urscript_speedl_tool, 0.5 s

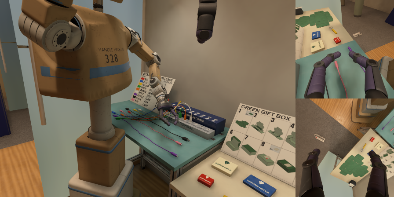R 80 -21 269, 0 100 0, 27 0 96, 126, tips 0 -74 146, 0 74 147. L 139 388 835, 27 51 -82, -95 1 -31, 20, tips 0 18 146, 0 -18 147. Base. Camera 1352, 1 29 96, 100 -3 0

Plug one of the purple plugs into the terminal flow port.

speedl(in_tool([0.001, -0.003, 0.001, 0.00, 0.00, 0.00]), a=5) # right
rq_move(0) # right
set_thumb([0.000, 0.000, 0.000]) # right
set_index([0.000, 0.000, 0.000]) # right
speedl(in_tool([-0.082, 0.099, 0.110, 0.70, 0.38, -0.33]), a=5) # left
rq_move(215) # left
set_thumb([0.000, 0.000, 0.000]) # left
set_index([0.000, 0.000, 0.000]) # left
set_base([0.000, 0.000, 0.000])
